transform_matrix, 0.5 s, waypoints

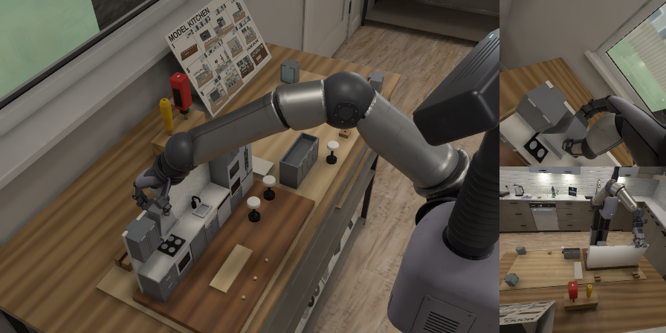R 620 33 244, -3 1 -100, 100 1 -3, 40, tips 13 11 105, 20 64 105, 6 64 105, -8 36 47. Base. Camera 102 508 993, 37 -62 -69, -88 -48 -4
matrix: -0.005 0.999 -0.032 0.620 1.000 0.005 0.015 0.033 0.015 -0.032 -0.999 0.244; gripper: 0.040; thumb: 0.013 0.011 0.105; index: 0.020 0.064 0.105; middle: 0.006 0.064 0.105; ring: -0.008 0.036 0.047
base: 0.000 0.000 0.000

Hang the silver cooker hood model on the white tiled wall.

matrix: -0.005 1.000 -0.031 0.620 1.000 0.005 0.014 0.033 0.014 -0.031 -0.999 0.240; gripper: 0.026; thumb: 0.014 0.027 0.103; index: 0.019 0.056 0.104; middle: 0.005 0.057 0.103
